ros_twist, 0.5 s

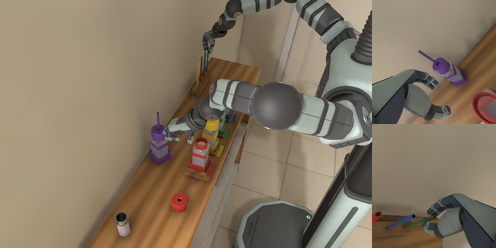R 607 -355 164, 1 1 -100, 77 -63 0, 16, tips 13 25 105, 20 54 105, 5 54 105, -9 34 56. L 502 242 169, 0 1 -100, -100 0 0, 48, tips 13 -9 104, 20 -69 105, 5 -70 105, -8 -34 56. Base. Camera 245 875 875, 26 -69 -68, -93 -37 2

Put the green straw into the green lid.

right_twist: {linear: {x: 0.000, y: 0.001, z: 0.000}, angular: {x: 0.00, y: 0.00, z: 0.00}}
right_gripper: {position: 0.000}
right_thumb: {thumb_x: 0.000, thumb_y: 0.020, thumb_z: 0.000}
right_index: {index_x: 0.000, index_y: -0.021, index_z: -0.001}
right_middle: {middle_x: 0.000, middle_y: -0.022, middle_z: 0.000}
right_ring: {ring_x: 0.000, ring_y: 0.000, ring_z: 0.000}
left_twist: {linear: {x: 0.035, y: 0.170, z: -0.029}, angular: {x: -0.01, y: 0.00, z: -0.23}}
left_gripper: {position: 0.049}
left_thumb: {thumb_x: 0.000, thumb_y: 0.000, thumb_z: 0.000}
left_index: {index_x: 0.000, index_y: 0.000, index_z: 0.000}
left_middle: {middle_x: 0.000, middle_y: 0.000, middle_z: 0.000}
left_ring: {ring_x: 0.000, ring_y: 0.000, ring_z: 0.000}
cmd_vel: {linear: {x: 0.000, y: 0.000}, angular: {z: 0.000}}
